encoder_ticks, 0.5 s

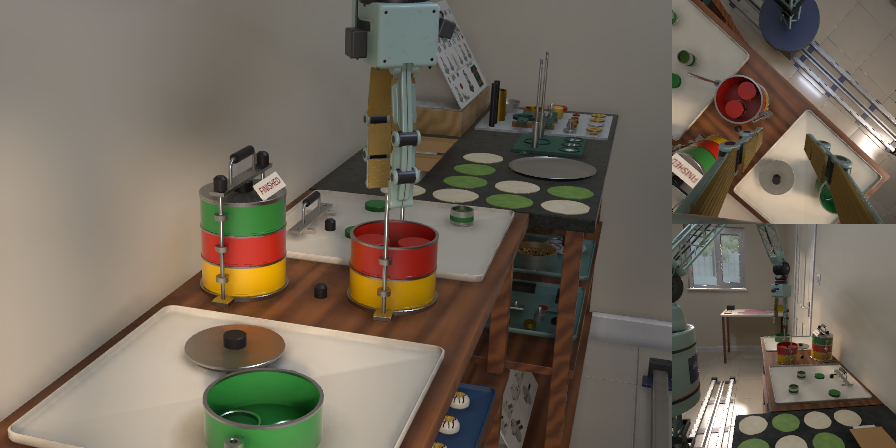R joints -42 39 108 -1 33 8, 578 483 235, 0 -2 -100, -57 82 -1, 81. Torso joints 222. Camera 264 1656 573, 30 -90 -31, -95 -32 2
1574,2493,3282,2035,2425,2140,81,222

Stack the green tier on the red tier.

1514,2578,3139,2050,2474,1957,153,222
